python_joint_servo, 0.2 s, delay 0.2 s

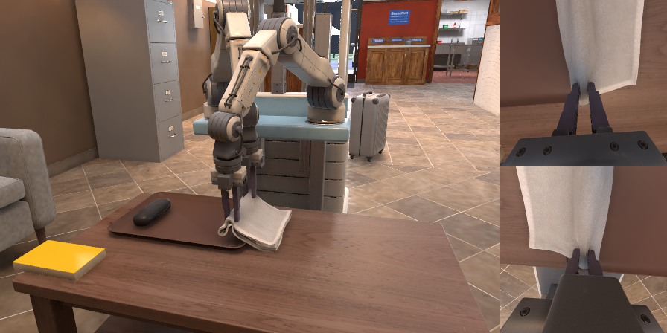R joints -31 38 125 8 22 23, 557 -3 83, -10 1 -100, 0 -100 -1, 14. L joints -23 53 87 3 45 20, 715 -5 81, -10 0 -100, 0 100 0, 15. Torso joints 385. Camera 1528 286 500, -91 -27 -31, -28 96 -2
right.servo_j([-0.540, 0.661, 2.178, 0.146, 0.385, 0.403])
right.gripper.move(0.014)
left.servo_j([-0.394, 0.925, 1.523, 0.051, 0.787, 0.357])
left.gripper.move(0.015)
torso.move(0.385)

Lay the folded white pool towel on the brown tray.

right.servo_j([-0.261, 0.658, 2.346, 0.125, 0.255, 0.139])
right.gripper.move(0.008)
left.servo_j([-0.574, 1.069, 1.256, 0.088, 0.921, 0.517])
left.gripper.move(0.008)
